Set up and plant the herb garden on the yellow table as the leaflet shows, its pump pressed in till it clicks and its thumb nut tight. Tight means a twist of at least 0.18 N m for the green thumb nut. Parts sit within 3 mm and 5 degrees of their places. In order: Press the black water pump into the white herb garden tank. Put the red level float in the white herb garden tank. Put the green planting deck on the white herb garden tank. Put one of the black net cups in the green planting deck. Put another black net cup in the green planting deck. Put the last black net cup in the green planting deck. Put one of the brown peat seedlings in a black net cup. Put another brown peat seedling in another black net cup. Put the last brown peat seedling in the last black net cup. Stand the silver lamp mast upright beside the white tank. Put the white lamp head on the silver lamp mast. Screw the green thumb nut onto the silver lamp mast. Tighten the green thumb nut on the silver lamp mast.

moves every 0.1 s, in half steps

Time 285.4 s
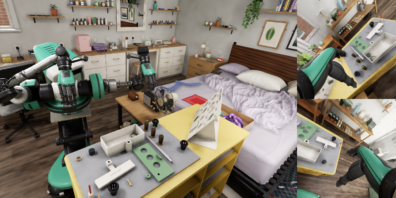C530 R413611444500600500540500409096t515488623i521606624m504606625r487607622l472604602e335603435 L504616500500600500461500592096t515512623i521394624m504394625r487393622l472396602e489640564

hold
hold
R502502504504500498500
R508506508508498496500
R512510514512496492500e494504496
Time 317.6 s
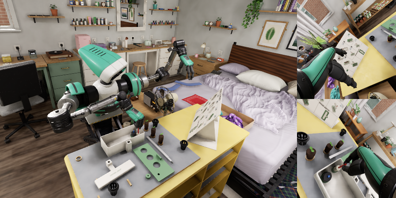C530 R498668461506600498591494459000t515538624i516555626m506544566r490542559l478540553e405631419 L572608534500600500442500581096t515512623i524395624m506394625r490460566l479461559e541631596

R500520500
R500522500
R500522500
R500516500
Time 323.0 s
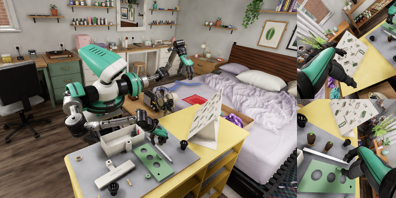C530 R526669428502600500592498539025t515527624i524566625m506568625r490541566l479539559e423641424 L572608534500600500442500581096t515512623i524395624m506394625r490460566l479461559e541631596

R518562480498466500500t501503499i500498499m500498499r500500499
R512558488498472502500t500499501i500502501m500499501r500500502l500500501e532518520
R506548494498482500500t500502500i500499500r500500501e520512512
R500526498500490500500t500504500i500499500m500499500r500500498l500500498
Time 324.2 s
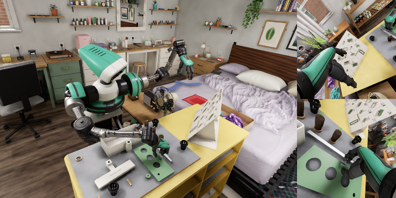C530 R528686425502600499582499558024t515527624i524566625m506567625r490540566l479539560e429648428 L572608534500600500442500581096t515512623i524395624m506394625r490460566l479461559e541631596

R500516500
R500508500
hold
R500500500
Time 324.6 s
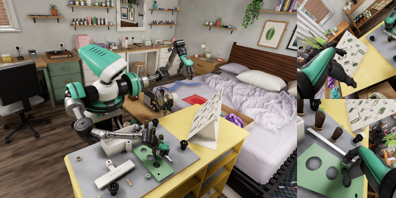C530 R528689425502600499582499558024t515527624i524566625m506567625r490540566l479539560e429650428 L572608534500600500442500581096t515512623i524395624m506394625r490460566l479461559e541631596

R500500500t500502500i500497500m500497500
Rt500504500i500495500m500495500
Rm500495500
Rt500504500i500495500m500495500
Rt500503500i500495500m500495500
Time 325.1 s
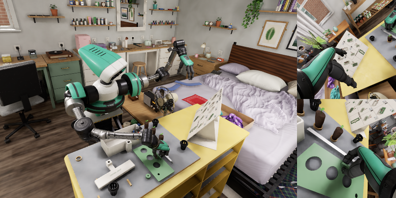C530 R528689425502600499582499558015t515531624i524561625m506561625r490540566l479539560e429650428 L572608534500600500442500581096t515512623i524395624m506394625r490460566l479461559e541631596

Rt500503500i500495500m500495500
Rt500503500i500495500m500495500
Rt500504500i500495500m500495500
Rt500504500m500495500
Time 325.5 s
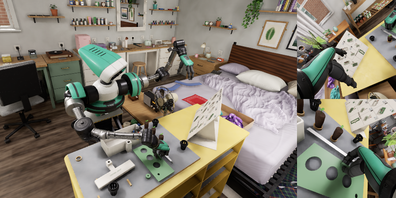C530 R528689425502600499582499558007t515534624i524556626m506557626r490540566l479539560e429650428 L572608534500600500442500581096t515512623i524395624m506394625r490460566l479461559e541631596

Rt499500500i500498499m500499499
Rt500507498i499496498m500496498r500500499
Rt501515495i498493497m499493496r500500497l501500497
Rt502520492i497490496m499491495
Rr500500497
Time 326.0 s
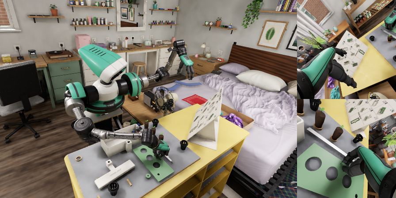C530 R528689425502600499582499558003t515536624i524554625m506555625r490540564l479539557e429650428 L572608534500600500442500581096t515512623i524395624m506394625r490460566l479461559e541631596

Rt502519493i498490496m500490495r500500497l501500497
hold
Rr500500497
Rr500500497l500500498
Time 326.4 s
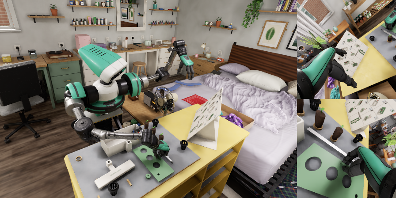C530 R528689425502600499582499558003t515536624i524554625m507554625r491540561l480539555e429650428 L572608534500600500442500581096t515512623i524395624m506394625r490460566l479461559e541631596

hold
Rt502519493r500501497l500501498
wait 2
R498498502r499501499l500501499
hold
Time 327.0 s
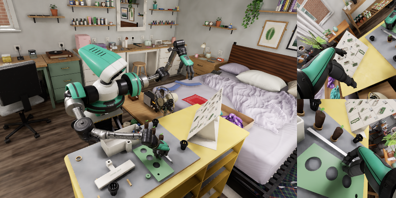C530 R528689425502600499582499558003t515536624i524554625m507554625r491541557l479540552e429650428 L572608534500600500442500581096t515512623i524395624m506394625r490460566l479461559e541631596

hold
R500498500r500501499l500501499
hold
R500482500500498500500
R500454502498492500500
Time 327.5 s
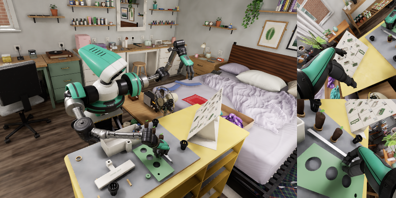C530 R528687425502600499581499559003t515536624i524554625m507554625r490542556l478542551e429649428 L572608534500600500442500581096t515512623i524395624m506394625r490460566l479461559e541631596

R498426502498482500500
R498404502496472500500
R492404508494464502500
R480418516494462502500e524448516
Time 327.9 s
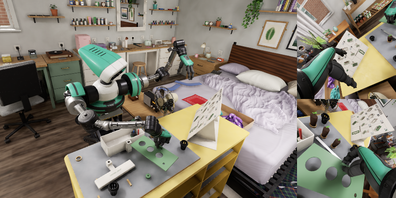C530 R527670426503600497569501573003t515536624i524554625m507554625r490542556l478542551e435640432 L572608534500600500442500581096t515512623i524395624m506394625r490460566l479461559e541631596

R468440522496462502500e502464504
R456458526494462502500t503520492i498491497m498491496r500501500
R448472532494462502500
R444480538496462504500
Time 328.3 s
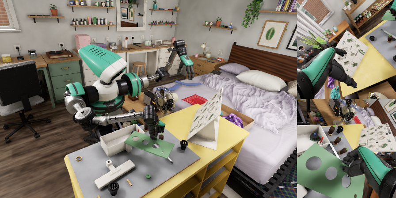C530 R517659432504600492542505591003t516536624i524554626m506554625r490543556l478542551e433635430 L572608534500600500442500581096t515512623i524395624m506394625r490460566l479461559e541631596

R440488540496464504500
R436494542496462502500
R434496542496462502500e464508480
R434498544496462504500e468506484
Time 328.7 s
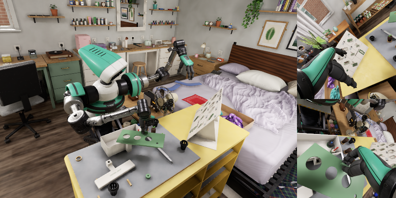C530 R504658441506599489515510598003t516536624i524554626m506554625r490543556l478542551e425637426 L572608534500600500442500581096t515512623i524395624m506394625r490460566l479461559e541631596

R432502544496462504500e468508484
R432502546496462502500
R432502544496462502500e468502486
R432502544496462504500e466488488
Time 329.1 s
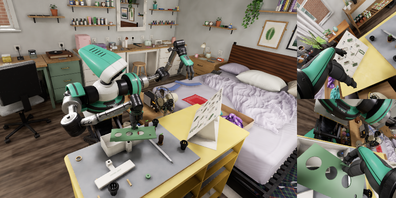C530 R491658449508599487490514599003t516536624i524554626m506554625r490543556l478542551e418638422 L572608534500600500442500581096t515512623i524395624m506394625r490460566l479461559e541631596

R434504544496464504500e468482490
R436506542496464504500e468480492
R438510540496462502500e474484494
R440516538496462502500e474486494
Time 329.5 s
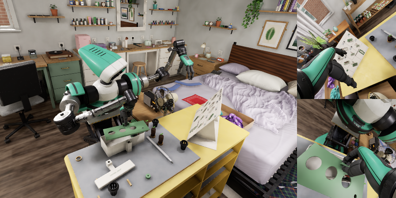C530 R478659458511598486462518591003t516536624i524554626m506554625r490543556l478542551e411634420 L572608534500600500442500581096t515512623i524395624m506394625r490460566l479461559e541631596

R450522532496468502500e480488496
R468526522498474502500e490498498
R482522514500482502500t502520492m500492496
hold
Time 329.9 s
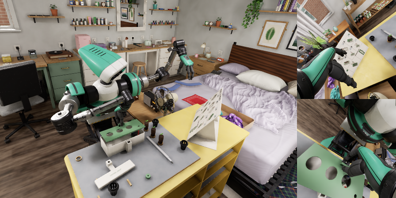C530 R470665463513598486444519581003t516536624i524554626m506554625r490543556l478542551e408634419 L572608534500600500442500581096t515512623i524395624m506394625r490460566l479461559e541631596

R498502500
hold
hold
hold
R500498500504498504500
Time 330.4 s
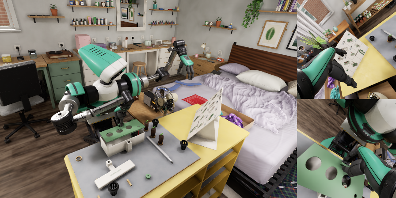C530 R470665463513598486444519581003t516536624i524554626m507554625r490543556l478542551e408634419 L572608534500600500442500581096t515512623i524395624m506394625r490460566l479461559e541631596

R502498500508498508500
R502498500508498510500
R502498500508496508500
R500498500504498504500
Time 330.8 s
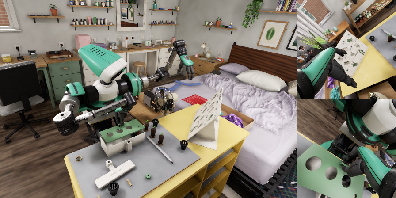C530 R470665463507599492442510581003t516536624i524554626m507554625r490543556l478542551e411635420 L572608534500600500442500581096t515512623i524395624m506394625r490460566l479461559e541631596

R498500500500500502500
R498500500
R500498500
R500498500
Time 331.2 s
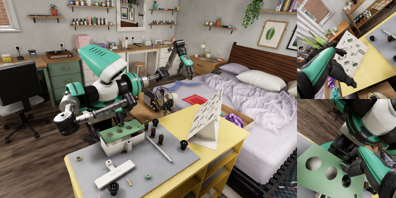C530 R470665463506600493442510581003t516536624i524554626m507554625r490543556l478542551e411636420 L572608534500600500442500581096t515512623i524395624m506394625r490460566l479461559e541631596

R500506500
R500514498502500500500
R500516498
R500516500
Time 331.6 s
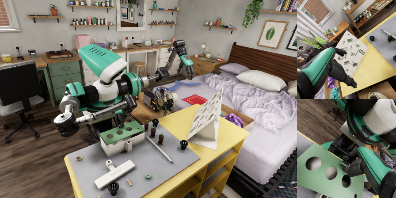C530 R470668463506600494442509581003t516536624i524554626m507554625r490543556l478542551e411637420 L572608534500600500442500581096t515512623i524395624m506394625r490460566l479461559e541631596

R500512500504500500500
R500508500510500500500
R500506500
R500508500502500500500
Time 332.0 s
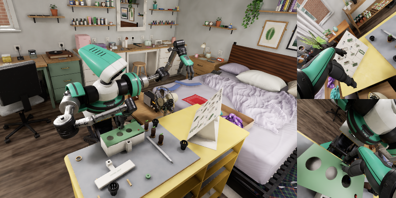C530 R470670463506600498442505581003t516536624i524554626m507554625r490543556l478542551e410640420 L572608534500600500442500581096t515512623i524395624m506394625r490460566l479461559e541631596

R500506500
R498502498
R498504498498500500500
R498508502494500500500
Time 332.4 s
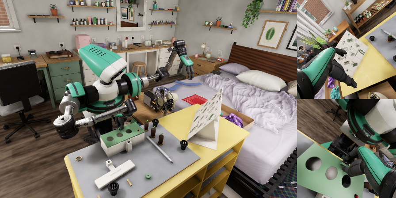C530 R470671463505600497442505581003t515536624i524554626m507554625r490543556l478542551e410640419 L572608534500600500442500581096t515512623i524395624m506394625r490460566l479461559e541631596

R500510504492500498500e500492500
R500508502494500498500
R498504500
hold
Rm499493497
hold
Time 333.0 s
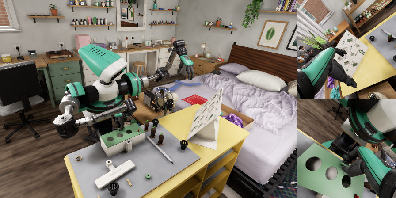C530 R470673463506600494442509581003t515536624i524554626m506554625r490543556l478542551e410639419 L572608534500600500442500581096t515512623i524395624m506394625r490460566l479461559e541631596

Rt501516495i498493498m499495498
Rt500505498i499498499m500498499
Rt500499500i500501500m501500500
Rt500499500m501501500
R500502500t500499500i500502500m500502500
Rt500498500i500503500m500503500
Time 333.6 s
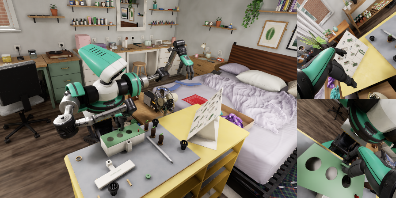C530 R470673463506600494442509581007t515533624i524555625m507555625r490543556l478542551e410639419 L572608534500600500442500581096t515512623i524395624m506394625r490460566l479461559e541631596

Rt500495500i501509501m500508500r500499501l500499501
Rt500494500i501512500m500508500r500498504
Rt500496500i501513500m500508500l501498505
Rt500499500i500512500m499505500r500499507l500499504
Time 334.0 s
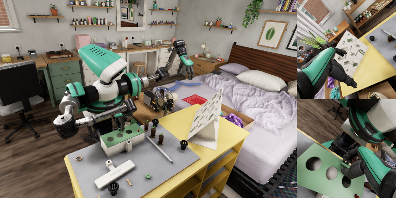C530 R470673463506600494442509581021t515528624i525566625m507563624r490541560l479540554e410639419 L572608534500600500442500581096t515512623i524395624m506394625r490460566l479461559e541631596

Rt500501500i499505500m499504501l500499503
Ri499498500r500500504l501498503
R500496500t500501500i500495500l501499503
R500482500m500503501r500500502
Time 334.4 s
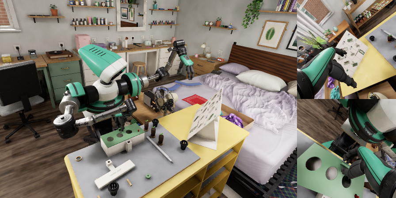C530 R470672463506600494442509581022t515529624i524566625m506566626r490541565l479538558e410639419 L572608534500600500442500581096t515512623i524395624m506394625r490460566l479461559e541631596

R500470500m500499500
R498478500l500500501
Rl500500501
hold
hold
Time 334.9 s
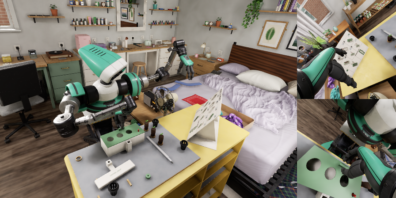C530 R470669463506600494442509581020t515529624i524564625m506565625r490541566l479539559e410638420 L572608534500600500442500581096t515512623i524395624m506394625r490460566l479461559e541631596

hold
R500498502
R500492502e502504502 L498492502
R500480502498500500500e506510508 L498480504e494480506
R500468502e506504514 L496468504e492464512
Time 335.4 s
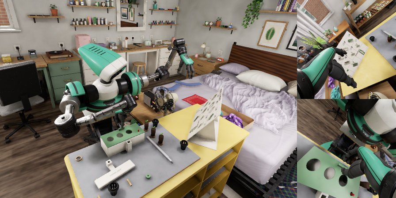C530 R470666463506600493442509581020t515529624i524564625m506565625r490541566l479539559e411639420 L572606535500600500442500581096t515512623i524395624m506394625r490460566l479461559e541629596

R498458502498500498500e504492518 L496458504498500498500e490454516
R498452502e504484520 L496450504e486442518
R500448502e504478520 L498446502e484434518
R500454500e502470518 L500454498e486440516
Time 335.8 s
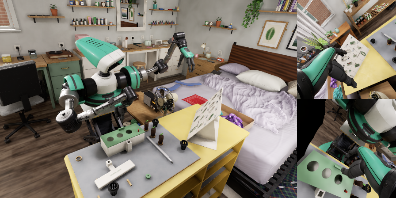C530 R470654463507599493442510581020t515529624i524564625m506565625r490541566l479539559e412635425 L571594535501600499442501581096t515512623i524395624m506394625r490460566l479461559e537616600

R500460500e498464516 L502460498e490450514
R500462500e494456514 L500462500e490452512
R500458500e494450512 L500458500e488448514
R498462500e494454512 L500462500e490450512
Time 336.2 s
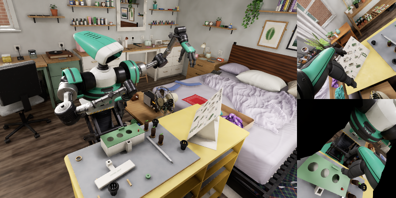C530 R470647463507600493442510581020t515529624i524564625m506565625r490541566l479539559e411626428 L571587535501600499442501581096t515512623i524395624m506394625r490460566l479461559e535604603

R500462500e494454512 L500462500e490450512
R500462500e494452512 L500462500e490450512
R500462500e494452512 L500460500e490448512
R500458500e494450512 L500458500e488442512
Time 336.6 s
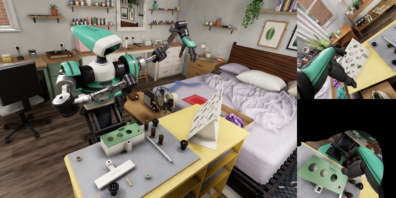C530 R470637463507600493442510581020t515529624i524564625m506565625r490541566l479539559e410616430 L571577535501600499442501581096t515512623i524395624m506394625r490460566l479461559e532592606

R500458500e496448510 L500458498e490444510
R500462500e496452510 L500462498e492448508
R500460500e496454510 L502460498500500500500e490446508
R500460500e496454510 L502460500e490446508
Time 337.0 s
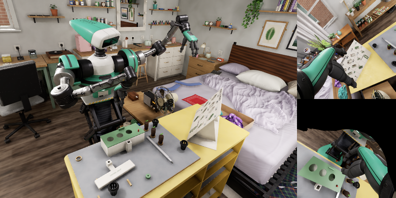C530 R470629463507599493442510581020t515529624i524564625m506565625r490541566l479539559e409605432 L571569535501600499442501581096t515512623i524395624m506394625r490460566l479461559e530580608

R500462500e496454510 L500462498e492450508
R500464500502500502500e496454510 L500462498500500500500e494452506
R500468498e496456508 L500468498e496458506
R500480498500500500500e496470506 L502480498e498472506
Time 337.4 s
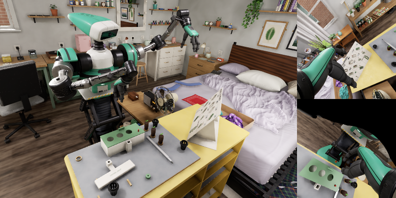C530 R470622463506600494442509581020t515529624i524564625m506565625r490541566l479539559e408595434 L571561535500600500442500581096t515512623i524395624m506394625r490460566l479461559e528569610

Re496486502
hold
hold
hold
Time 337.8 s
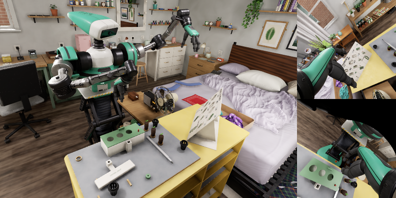C530 R470621463506600493442509581020t515529624i524564625m506565625r490541566l479539559e407594435 L572561534500600500442500581096t515512623i524395624m506394625r490460566l479461559e528568610

hold
R500504490500510500500t500498500i500502501m501502500e490492496
R500512478502520500500t500492500i500508501m501508500e478484492
R500518466502530500500t500487500i500513500m500513500e464474488
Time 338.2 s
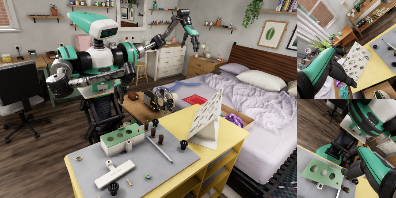C530 R470622461506600493448508585025t515527624i524567626m506567625r490541566l479539559e405592434 L572561535500600500442501581096t515512623i524395624m506394625r490460566l479461559e528568610

R500520458502536498500t500486500i500513500m500513500e462480488
R500522456502538498500t500491500
R500520456502538498500
R500522458500538498500
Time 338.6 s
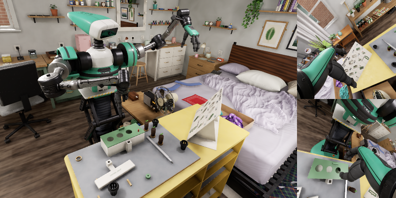C530 R471628450504600494477507597051t515514624i524580626m506580625r490541566l479539559e398591432 L572561534500600500442501581096t515512623i524395624m506394625r490460566l479461559e528568610

R502522458500536498500
R502522458500536498500
R500522458502538500500
R500522458502538498500
